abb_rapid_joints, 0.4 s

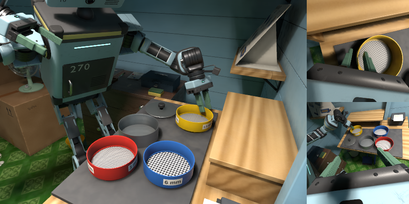R joints 67 84 7 143 -65 64 15, 348 -221 312, 51 67 -55, 78 -63 -4, 110. L joints 87 36 -48 97 -134 93 41, 635 238 61, 47 -1 -88, -2 -100 -1, 32. Torso joints 384. Camera 1018 -389 437, -67 59 -45, 66 75 3
T_ROB_R: MoveAbsJ [66.8,83.7,7.4,143.2,-64.8,63.9,15.0], vmax, fine, tool0;
T_ROB_R: g_MoveTo 110.0;
T_ROB_L: MoveAbsJ [87.2,35.9,-47.9,97.0,-133.9,92.7,40.7], vmax, fine, tool0;
T_ROB_L: g_MoveTo 31.7;
Set_torso [384.2];

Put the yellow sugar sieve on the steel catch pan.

T_ROB_R: MoveAbsJ [66.8,83.6,7.5,143.2,-64.8,64.0,15.0], vmax, fine, tool0;
T_ROB_L: MoveAbsJ [86.3,36.2,-48.2,97.0,-134.5,91.6,40.7], vmax, fine, tool0;
